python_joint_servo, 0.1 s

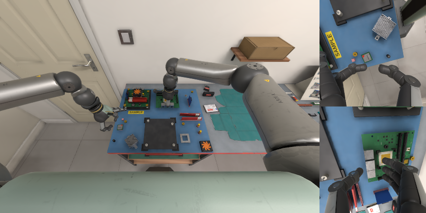R joints 85 16 -98 80 -75 -14 154, 608 -54 96, 21 0 -98, 98 -1 21, 45, tips 0 -32 145, 23 31 147, 0 31 147, -23 30 147. L joints 93 66 -105 123 -71 3 126, 409 267 128, -4 -19 -98, -94 35 -3, 24, tips 0 22 129, 23 -103 129, 0 -20 130, -23 -103 129. Torso joints 774. Base. Head 0 54. Camera 129 2 691, 58 0 -81, 0 -100 0
right.servo_j([1.476, 0.276, -1.703, 1.394, -1.304, -0.250, 2.685])
right.gripper.move(0.045)
right.move_thumb(0.000, -0.032, 0.145)
right.move_index(0.023, 0.031, 0.147)
right.move_middle(0.000, 0.031, 0.147)
right.move_ring(-0.023, 0.030, 0.147)
left.servo_j([1.623, 1.144, -1.828, 2.145, -1.246, 0.044, 2.197])
left.gripper.move(0.024)
left.move_thumb(0.000, 0.022, 0.129)
left.move_index(0.023, -0.103, 0.129)
left.move_middle(0.000, -0.020, 0.130)
left.move_ring(-0.023, -0.103, 0.129)
torso.move(0.774)
base.move(0.000, 0.000, 0.000)
head.move(-0.001, 0.944)

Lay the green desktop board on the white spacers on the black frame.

right.servo_j([1.454, 0.288, -1.709, 1.391, -1.277, -0.262, 2.668])
right.gripper.move(0.046)
right.move_ring(-0.023, 0.031, 0.147)
left.move_ring(-0.023, -0.103, 0.128)
